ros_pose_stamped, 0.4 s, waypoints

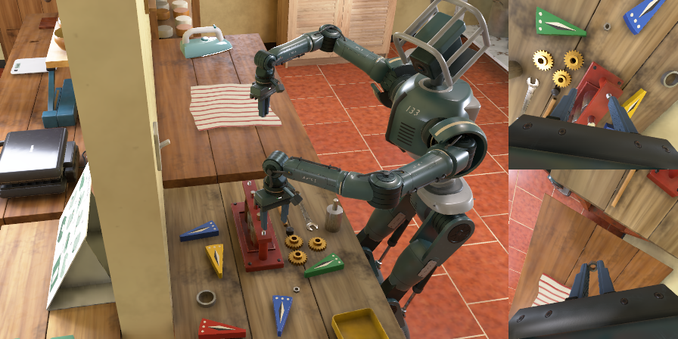R 504 -335 219, 1 0 -100, 74 67 0, 16. L 577 205 156, 0 1 -100, 95 33 1, 58. Base. Camera 876 1459 1269, -15 -80 -58, -98 18 1
right_pose: {position: {x: 0.5042, y: -0.3347, z: 0.2193}, orientation: {x: 0.406, y: 0.914, z: 0.001, w: 0.002}}
right_gripper: {position: 0.0160}
left_pose: {position: {x: 0.5773, y: 0.2047, z: 0.1558}, orientation: {x: -0.581, y: -0.814, z: -0.005, w: 0.002}}
left_gripper: {position: 0.0581}
base: {forward: 0.0000, left: 0.0000, turn_left: 0.000}

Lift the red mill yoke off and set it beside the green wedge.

right_pose: {position: {x: 0.5040, y: -0.3348, z: 0.2194}, orientation: {x: 0.406, y: 0.914, z: 0.001, w: 0.002}}
right_gripper: {position: 0.0001}
left_pose: {position: {x: 0.6082, y: 0.1008, z: 0.1592}, orientation: {x: -0.687, y: -0.727, z: -0.005, w: 0.004}}
base: {forward: 0.0001, left: 0.0000, turn_left: 0.000}
